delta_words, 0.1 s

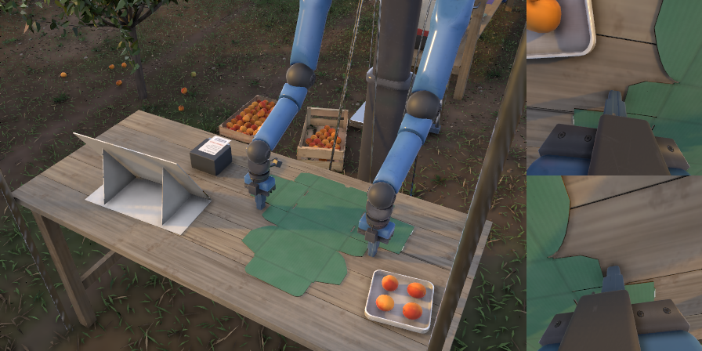R -44 1105 1265, 0 100 0, -83 0 55, 0. L 301 1106 1038, 0 100 0, -83 0 55, 0. Base. Camera 1120, -2 61 79, 100 3 0

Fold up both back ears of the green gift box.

R right 2 down 1 near 1 tipaway 0 open 1 L left 2 down 1 away 2 tipaway 0 B500500500
